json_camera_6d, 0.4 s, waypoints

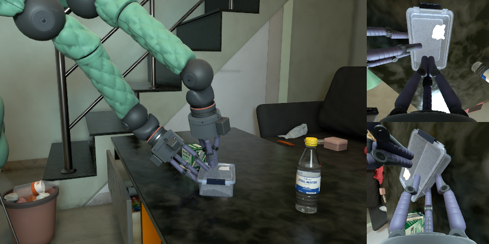R 45 145 862, 75 66 -1, -46 52 -72, 36. L 78 109 819, 18 90 38, 91 -30 27, 2. Camera 807, 0 -98 -19
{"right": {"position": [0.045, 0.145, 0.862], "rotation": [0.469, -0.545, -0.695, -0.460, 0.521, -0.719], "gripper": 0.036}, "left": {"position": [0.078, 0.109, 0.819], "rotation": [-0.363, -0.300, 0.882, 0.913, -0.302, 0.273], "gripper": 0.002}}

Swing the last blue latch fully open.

{"right": {"position": [0.029, 0.182, 0.865], "rotation": [0.532, -0.504, -0.681, -0.483, 0.479, -0.732], "gripper": 0.028}, "left": {"position": [0.073, 0.132, 0.819], "rotation": [-0.364, -0.307, 0.879, 0.915, -0.296, 0.275], "gripper": 0.000}}
